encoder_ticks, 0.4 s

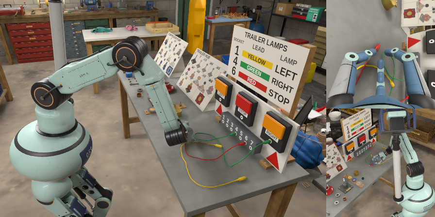R joints 11 50 101 -98 -59 85, 527 101 866, 24 81 -54, 90 2 43, 23, tips 0 -20 147, 17 10 147, -17 10 147. Torso joints 288. Base. Camera 430 -835 1545, -2 87 -50, 100 2 1
2179,2616,3199,927,1374,3016,23,0,-20,147,17,10,147,-17,10,147,288,0,0,2048

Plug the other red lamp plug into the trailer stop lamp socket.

2167,2629,3176,894,1375,3027,24,0,-20,147,17,10,146,-17,10,147,288,0,0,2048
